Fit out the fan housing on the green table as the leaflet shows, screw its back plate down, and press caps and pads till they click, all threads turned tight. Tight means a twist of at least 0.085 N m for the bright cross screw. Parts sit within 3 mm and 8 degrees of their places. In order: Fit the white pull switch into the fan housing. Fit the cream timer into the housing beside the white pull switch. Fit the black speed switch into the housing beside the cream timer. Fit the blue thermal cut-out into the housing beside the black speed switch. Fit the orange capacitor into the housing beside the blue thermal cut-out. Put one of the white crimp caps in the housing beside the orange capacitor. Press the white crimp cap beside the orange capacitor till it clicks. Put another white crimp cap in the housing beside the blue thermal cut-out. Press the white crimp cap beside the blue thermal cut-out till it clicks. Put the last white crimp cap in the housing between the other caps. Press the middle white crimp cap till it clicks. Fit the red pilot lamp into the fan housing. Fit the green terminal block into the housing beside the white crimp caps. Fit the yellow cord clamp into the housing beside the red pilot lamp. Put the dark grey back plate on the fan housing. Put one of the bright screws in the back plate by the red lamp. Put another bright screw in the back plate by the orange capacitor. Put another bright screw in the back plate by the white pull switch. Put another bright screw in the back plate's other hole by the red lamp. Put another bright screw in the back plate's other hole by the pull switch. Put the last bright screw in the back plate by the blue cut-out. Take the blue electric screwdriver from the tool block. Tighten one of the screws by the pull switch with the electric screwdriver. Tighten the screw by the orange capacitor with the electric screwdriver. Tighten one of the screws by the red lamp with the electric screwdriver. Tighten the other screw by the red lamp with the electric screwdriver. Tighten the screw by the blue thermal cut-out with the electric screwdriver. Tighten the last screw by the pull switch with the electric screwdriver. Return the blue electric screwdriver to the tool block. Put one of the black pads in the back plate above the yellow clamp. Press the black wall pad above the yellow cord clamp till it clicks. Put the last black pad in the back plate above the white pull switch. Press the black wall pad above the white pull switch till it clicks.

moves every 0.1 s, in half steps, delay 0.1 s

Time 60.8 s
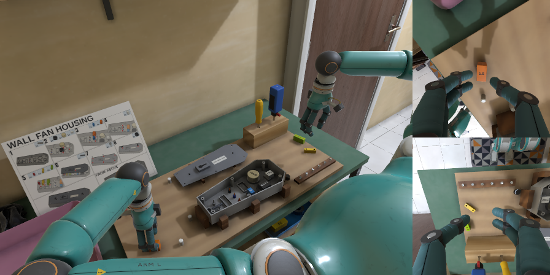C537 R584639438500600500415500447039t500471645i512528647m488528647e657587426 L449664354500600498497502600030t500524645i512477646m488477646e441586283

hold
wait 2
L500508500500498500500
L500518500500496500500
L500522500
L500520500
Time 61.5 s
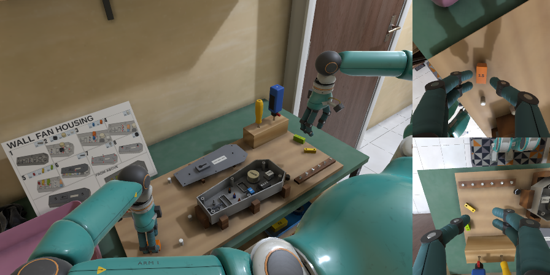C537 R584639438500600500415500447039t500471645i512528647m488528647e657587426 L449667354500600498496502600030t500524645i512477646m488477646e440586284

L500512500
hold
hold
Lt500496500i500504500m500503500
Lm500504500
Lt500496500i500504500m500504500
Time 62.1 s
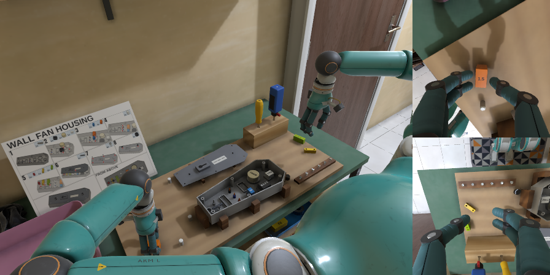C537 R584639438500600500415500447039t500471645i512528647m488528647e657587426 L449669354500600498496502600027t500522645i512478646m488478646e440586285

Lt500496500i500504500m500504500
Lt500500501i500499500m500499500
Lt500493498i500505499m500505499
Lt500498500i500503500m500503500
Lt500493498i500505499m500505499
Lt500487495i500510497m500509497
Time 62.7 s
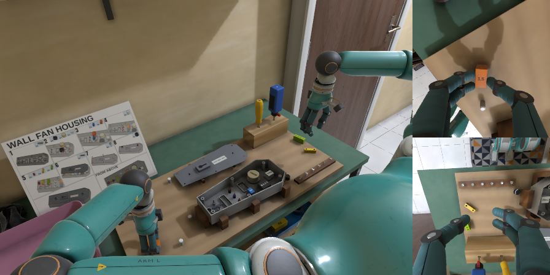C537 R584639438500600500415500447039t500471645i512528647m488528647e657587426 L449669354500600498496502600017t500517645i512483646m488483646e440586285

Lt500483492i500512495m500512495
Lt500486494i500511496m500510496
Lt500488495m500511496
Li500510497m500510497
Lt500489496
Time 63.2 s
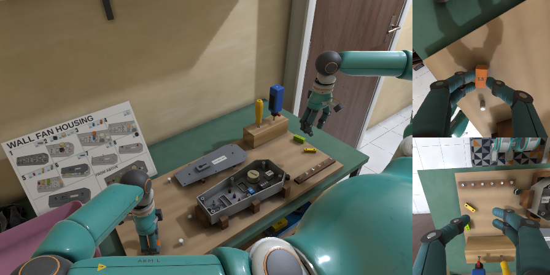C537 R584639438500600500415500447039t500471645i512528647m488528647e657587426 L449669354500600498496502600015t500516645i512484646m488484646e440586285

Li500509497m500509497
L502498501t500490496
L509486505500504500500t500490496i500508497m500508497
L518472513500508500500t500491497
L541462528500518500500m500507498e504476529
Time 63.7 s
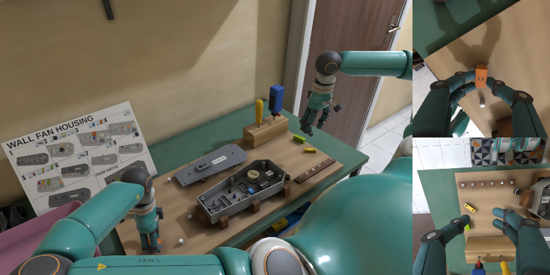C537 R584639438500600500415500447039t500471645i512528647m488528647e657587426 L451667355500600498498502600015t500516645i512484646m488484646e440586285

L563456543500528500500i500507498e506466551
L575450552499532502500e509462567
L578450553500534500500t500491497e514460571
L579450551498534499500t500492497
L580452554498534499500t500493497i500506498m500506498
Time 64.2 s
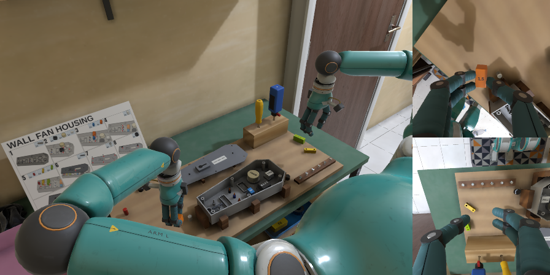C537 R584639438500600500415500447039t500471645i512528647m488528647e657587426 L469654367499600498525502597015t500516645i512483646m488483646e442577299

L581460556500536500500
L581470556500536500500
L583484557501538498500t500493498e539476585
L585500558501538498500e544482589
L585508558500538500500e547492590
